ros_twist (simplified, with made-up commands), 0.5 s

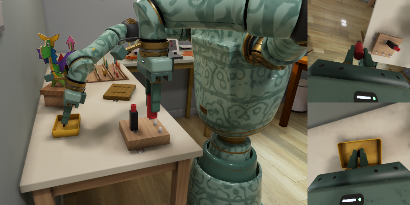R 691 -32 36, 35 1 -94, 3 -100 0, 9. L 464 275 198, -1 0 -100, 3 -100 0, 25. Base. Camera 626 780 426, -29 -88 -39, -95 30 2

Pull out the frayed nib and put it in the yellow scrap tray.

right_twist: {linear: {x: 0.001, y: 0.000, z: -0.007}, angular: {x: 0.00, y: 0.00, z: 0.00}}
right_gripper: {position: 0.000}
left_twist: {linear: {x: 0.000, y: 0.000, z: 0.000}, angular: {x: 0.00, y: 0.00, z: 0.00}}
left_gripper: {position: 0.000}
cmd_vel: {linear: {x: 0.000, y: 0.000}, angular: {z: 0.000}}
